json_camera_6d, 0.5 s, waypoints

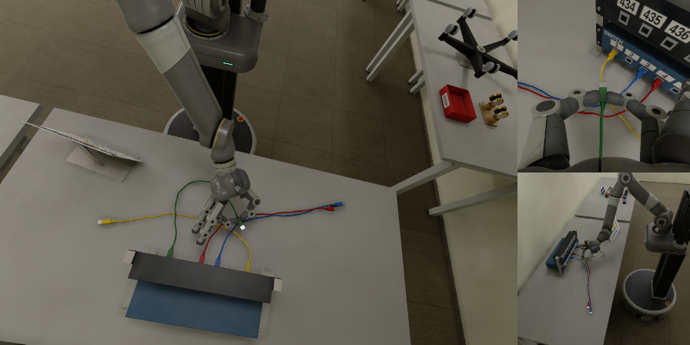R -59 150 708, 17 90 40, -88 32 -35, 6, tips 0 -17 158, 30 126 155, 0 13 160, -30 126 155. Base. Camera 820, 18 -40 -90
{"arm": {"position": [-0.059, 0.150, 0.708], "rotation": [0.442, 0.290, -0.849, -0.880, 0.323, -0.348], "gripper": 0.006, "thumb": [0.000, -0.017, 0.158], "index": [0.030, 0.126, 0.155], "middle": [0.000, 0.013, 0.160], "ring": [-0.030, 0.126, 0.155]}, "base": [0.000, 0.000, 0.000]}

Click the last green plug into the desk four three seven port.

{"arm": {"position": [-0.126, 0.173, 0.644], "rotation": [0.102, 0.340, -0.935, -0.981, -0.120, -0.151], "gripper": 0.000, "thumb": [0.000, 0.000, 0.147], "index": [0.030, 0.126, 0.155], "middle": [0.000, -0.014, 0.142], "ring": [-0.030, 0.126, 0.156]}, "base": [0.000, 0.000, 0.000]}
